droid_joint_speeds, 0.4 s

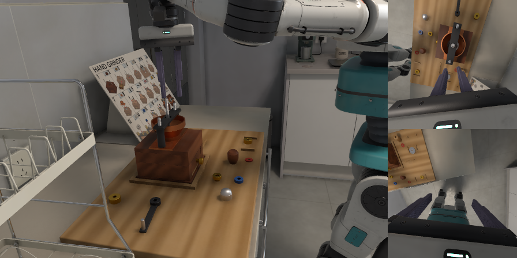R joints 127 13 -84 99 -52 97 -89, 305 7 347, 0 0 -100, 0 -100 0, 128. L joints 99 65 -85 88 94 -104 -24, 469 415 207, -1 0 -100, 75 66 0, 29. Torso joints 395. Base. Camera -36 998 415, 56 -74 -38, -81 -58 -5

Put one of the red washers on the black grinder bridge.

[0.01, 0.00, 0.01, -0.02, 0.01, 0.02, -0.01, 0.00, -0.04, -0.13, -0.24, -0.08, 0.00, 0.27, 0.72, 0.77, -0.008, 0.000, 0.000, 0.000]
